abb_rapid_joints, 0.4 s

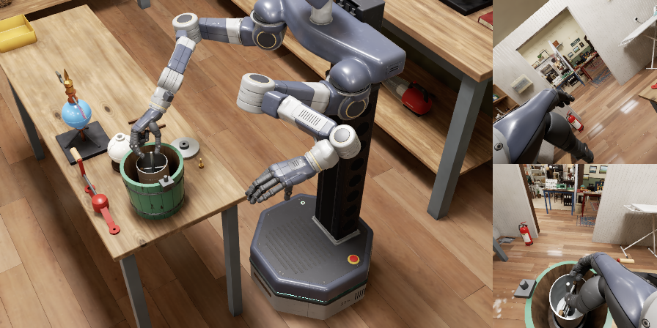R joints 44 82 -90 93 55 -49 83, 606 -96 220, 13 53 -84, 97 -23 1, 31, tips 15 24 124, 24 70 125, 6 69 125, -10 41 64, -21 39 56. L joints -7 111 80 107 -48 -112 -97, 470 398 401, 46 -8 -88, -87 15 -47, 96, tips 15 12 123, 21 -106 124, 4 -106 125, -13 -107 122, -28 -104 102. Torso joints 562. Base. Camera 1058 1324 1606, -35 -62 -71, -86 51 -2
T_ROB_R: MoveAbsJ [43.9,81.7,-89.5,93.1,54.9,-49.0,83.5], vmax, fine, tool0;
T_ROB_R: g_MoveTo 30.8;
T_ROB_R: Set_thumb [14.9,23.6,124.5];
T_ROB_R: Set_index [23.9,69.8,125.0];
T_ROB_R: Set_middle [6.0,68.9,125.0];
T_ROB_R: Set_ring [-9.8,40.5,64.0];
T_ROB_R: Set_little [-21.5,39.4,56.4];
T_ROB_L: MoveAbsJ [-6.5,110.6,80.4,106.7,-48.2,-111.5,-97.1], vmax, fine, tool0;
T_ROB_L: g_MoveTo 96.0;
T_ROB_L: Set_thumb [15.1,12.1,123.1];
T_ROB_L: Set_index [21.1,-105.7,124.2];
T_ROB_L: Set_middle [4.0,-106.2,125.3];
T_ROB_L: Set_ring [-12.5,-106.9,121.6];
T_ROB_L: Set_little [-28.1,-104.4,102.2];
Set_torso [562.4];
Set_base [0.0,0.0,0.0];

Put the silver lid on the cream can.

T_ROB_R: MoveAbsJ [43.5,87.6,-85.6,93.3,62.0,-52.5,81.9], vmax, fine, tool0;
T_ROB_R: g_MoveTo 30.6;
T_ROB_R: Set_thumb [14.7,23.8,124.5];
T_ROB_R: Set_index [24.0,69.9,125.0];
T_ROB_R: Set_middle [6.0,69.0,125.0];
T_ROB_R: Set_ring [-9.9,40.2,65.6];
T_ROB_R: Set_little [-21.4,40.1,58.1];
T_ROB_L: MoveAbsJ [-6.6,110.8,80.2,106.5,-48.4,-111.5,-96.9], vmax, fine, tool0;
Set_torso [560.5];
Set_base [-0.1,0.0,0.0];
